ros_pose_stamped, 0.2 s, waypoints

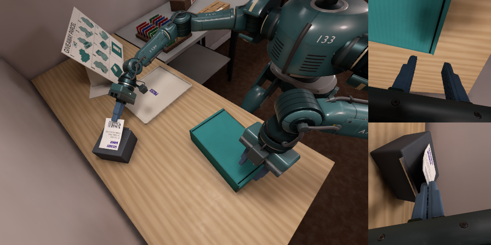R 738 -314 115, 81 40 -43, 34 27 90, 0. L 557 144 157, 25 -3 -97, 12 99 0, 41. Base. Camera 746 174 617, -29 -48 -83, -74 66 -12
right_pose: {position: {x: 0.7385, y: -0.3143, z: 0.1146}, orientation: {x: 0.413, y: 0.738, z: 0.441, w: 0.301}}
right_gripper: {position: 0.0000}
left_pose: {position: {x: 0.5573, y: 0.1436, z: 0.1574}, orientation: {x: 0.059, y: 0.990, z: -0.007, w: 0.129}}
left_gripper: {position: 0.0405}
base: {forward: 0.0000, left: 0.0000, turn_left: 0.000}

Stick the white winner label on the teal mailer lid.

right_pose: {position: {x: 0.7449, y: -0.3081, z: 0.1593}, orientation: {x: 0.420, y: 0.765, z: 0.397, w: 0.284}}
base: {forward: -0.0002, left: 0.0003, turn_left: -0.001}
